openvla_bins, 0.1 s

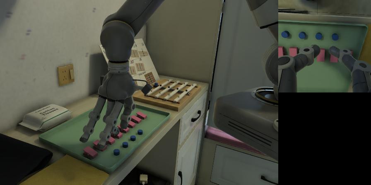R -60 103 675, -1 94 35, -51 29 -81, 18, tips 0 -21 176, 30 125 157, 0 19 178, -30 123 159. Base. Camera 418, 2 -94 -34

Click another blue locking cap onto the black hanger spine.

125 135 121 128 128 128 30 128 128 128 128 128 128 128 128 128 128 128 128 128 128 128
